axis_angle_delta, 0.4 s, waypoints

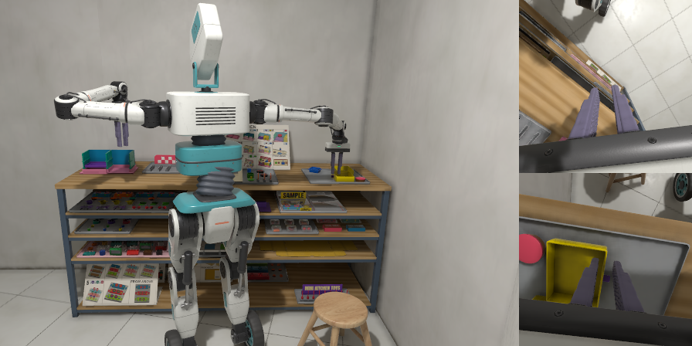R 147 -770 57, 0 0 -100, 35 94 0, 24. L 350 331 240, 0 0 -100, -48 88 0, 22. Base. Camera -1474 453 565, 88 -41 -26, -41 -91 2

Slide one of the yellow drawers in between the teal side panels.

right position: -0.3 -0.1 -3.1
left position: 0.0 0.0 0.0
base: 0.0 0.0 0.0
